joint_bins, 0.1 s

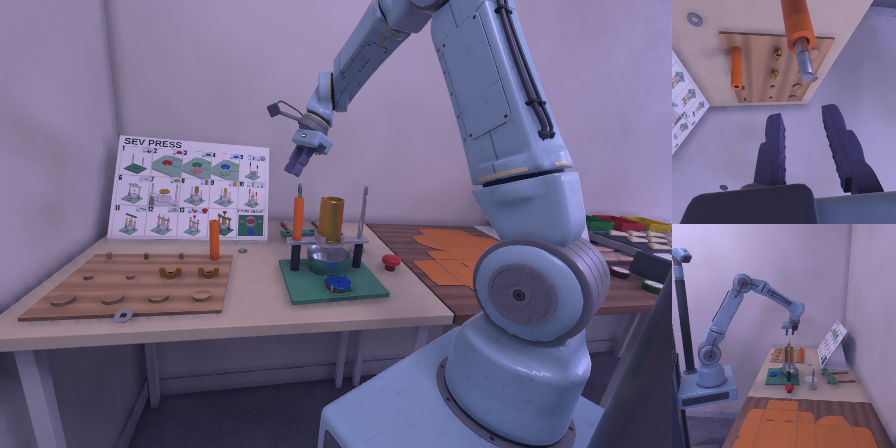R joints -2 23 -10 98 15 76 49, 559 44 255, 5 48 -88, -99 11 0, 29. Torso joints 450. Base. Camera -34 405 351, 72 -62 -30, -62 -77 10

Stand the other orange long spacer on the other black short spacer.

117 136 126 116 119 125 141 113 128 128 128 128
